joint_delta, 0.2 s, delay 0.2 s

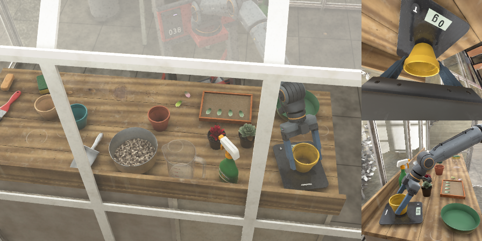R joints 0 47 63 0 33 0, 968 -6 73, 60 0 -80, 1 100 1, 101. Torso joints 567. Camera 1729 -769 1522, -60 22 -77, 38 92 -4

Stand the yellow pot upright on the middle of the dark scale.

R502509505503486496523
